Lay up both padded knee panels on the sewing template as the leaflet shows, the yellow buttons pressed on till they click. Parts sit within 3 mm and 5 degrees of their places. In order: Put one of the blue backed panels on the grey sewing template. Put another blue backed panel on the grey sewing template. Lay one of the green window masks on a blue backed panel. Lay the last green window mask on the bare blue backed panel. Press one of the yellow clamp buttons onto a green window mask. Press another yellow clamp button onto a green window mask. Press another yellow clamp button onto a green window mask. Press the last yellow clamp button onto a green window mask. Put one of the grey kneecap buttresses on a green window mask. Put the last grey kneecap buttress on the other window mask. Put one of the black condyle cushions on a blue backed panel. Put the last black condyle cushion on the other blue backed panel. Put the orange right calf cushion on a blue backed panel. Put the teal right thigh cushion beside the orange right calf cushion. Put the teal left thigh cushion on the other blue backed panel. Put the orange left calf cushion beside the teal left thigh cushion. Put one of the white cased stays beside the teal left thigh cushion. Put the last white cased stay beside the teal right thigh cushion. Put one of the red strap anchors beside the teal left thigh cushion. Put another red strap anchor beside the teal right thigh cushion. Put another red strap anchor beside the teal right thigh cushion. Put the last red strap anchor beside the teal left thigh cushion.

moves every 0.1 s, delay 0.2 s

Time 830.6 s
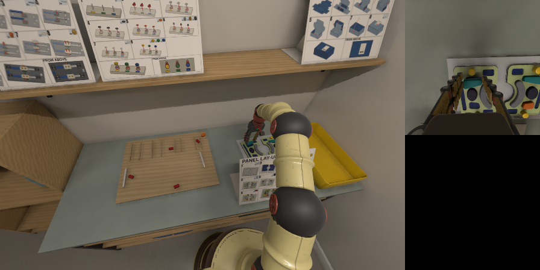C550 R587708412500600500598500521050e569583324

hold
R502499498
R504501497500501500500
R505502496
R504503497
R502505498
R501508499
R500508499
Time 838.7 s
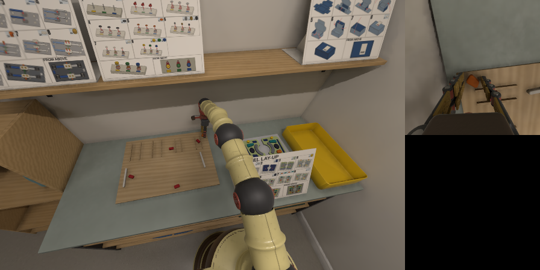C550 R504714434499600499510500401045e527610337

hold
hold
hold
R501498498500500500483
hold
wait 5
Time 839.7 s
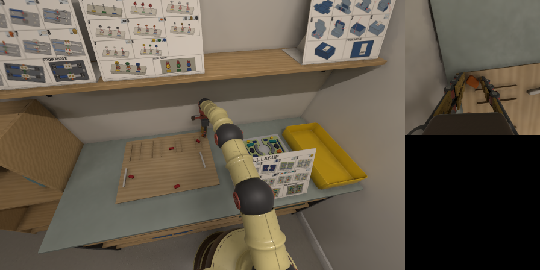C550 R504714434499600499510499401037e527610337

hold
R501496498501500500492
R501493498
R501488498500500500500
R502484498
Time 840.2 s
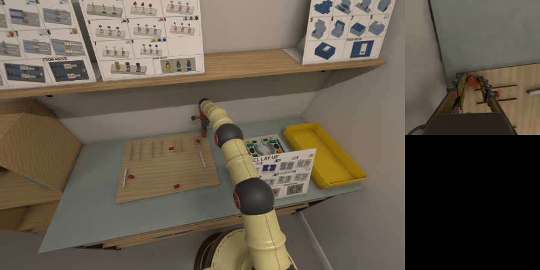C550 R504714434499600500510500401033e527609337

R507481495500499500500
R515478491500496500504
R524476486500490500500
R533477481500482500500
R539482477499475500500
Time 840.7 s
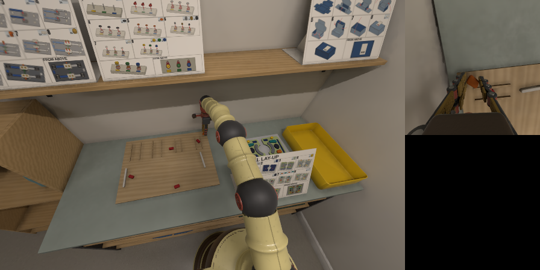C550 R507707432500600500512500401032e529602335

R543485476499470500500
R543488476499467500500
R543490476500465500500
R543492476500465500500
R543493476500465499500
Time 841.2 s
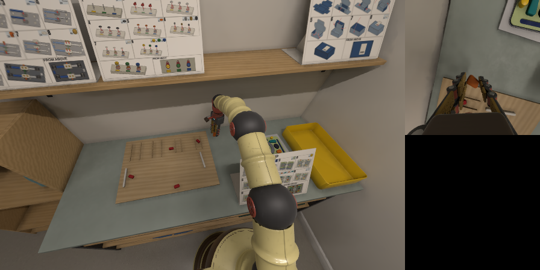C550 R526699422499600500555501416032e539585327

R543495476499465499500
R543496476499464499500
R543498476499464500500
R543498476500465500500
R543500475500465500500
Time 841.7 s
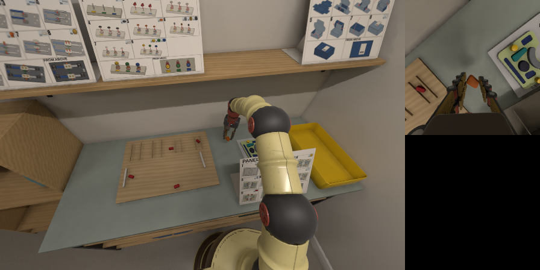C550 R548697410499600500594501466032e550574320

R543501475500465500500
R544502475500465500500
R544504476500465499500
R542506477500468499500
R539508478500471499500
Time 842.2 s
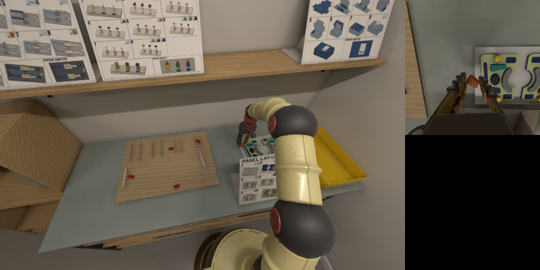C550 R573698397498600500594501535032e563568312

R534510480500476500500
R528513484500483500500
R520513489500490499500
R511512493500496499500
R504508496
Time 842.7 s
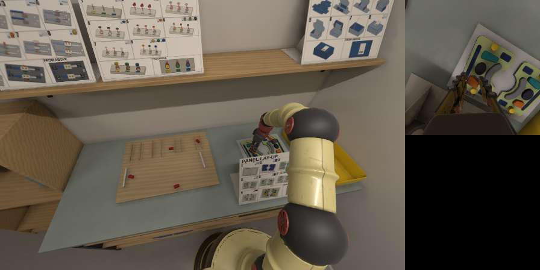C550 R589703389498600500572501569032e570568310

hold
hold
hold
hold
hold
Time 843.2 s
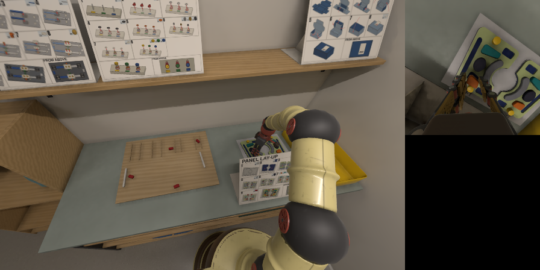C550 R592708387499600500570500572032e572570311

R500499500
hold
hold
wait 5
R500503499
R500507499501500500500
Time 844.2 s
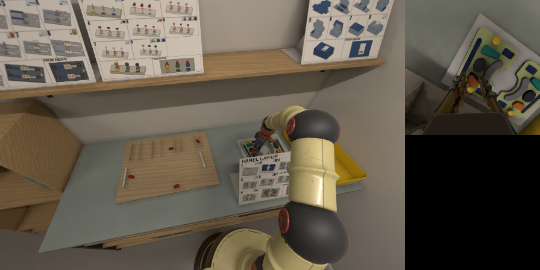C550 R592708387499600500570500572032e572570311

R500510499
R501508500
R501507499
R501505499
R500503498
